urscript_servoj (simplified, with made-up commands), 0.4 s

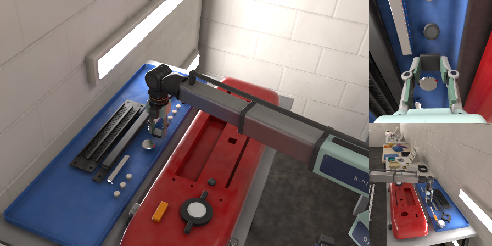R joints 63 88 201 202 0 -89 -104, 438 -768 16, -1 0 -100, -66 76 1, 35. Torso joints 651. Base. Camera 917 268 1006, -38 -67 -64, -89 45 6
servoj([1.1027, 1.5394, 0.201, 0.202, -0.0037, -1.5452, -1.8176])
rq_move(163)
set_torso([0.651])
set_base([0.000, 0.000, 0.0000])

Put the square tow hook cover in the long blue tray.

servoj([1.1015, 1.5276, 0.201, 0.202, -0.0036, -1.5331, -1.8164])
rq_move(128)
